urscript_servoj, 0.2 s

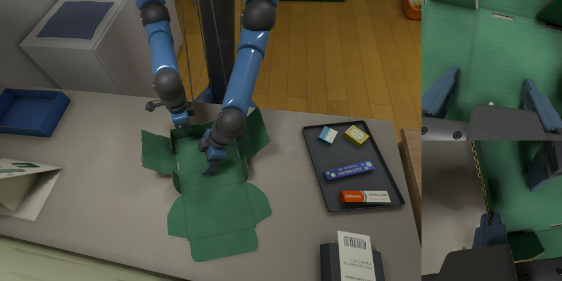R joints -20 16 81 3 -96 -86, 506 -51 62, 0 5 -100, 96 28 1, 2. L joints -12 29 49 25 -67 -70, 607 19 20, 12 -42 -90, -96 -28 0, 88. Torso joints 757. Base. Camera 911 144 719, -47 -14 -87, -11 99 -9
servoj([-0.3464, 0.2770, 1.4182, 0.0469, -1.6800, -1.5065]) # right
rq_move(249) # right
servoj([-0.2009, 0.5025, 0.8628, 0.4380, -1.1762, -1.2140]) # left
rq_move(17) # left
set_torso([0.757])
set_base([0.000, 0.000, 0.0000])

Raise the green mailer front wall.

servoj([-0.3426, 0.2794, 1.4071, 0.0504, -1.6777, -1.5099]) # right
rq_move(254) # right
servoj([-0.1855, 0.4572, 1.0325, 0.3692, -1.3229, -1.1670]) # left
set_base([0.000, 0.000, 0.0006])
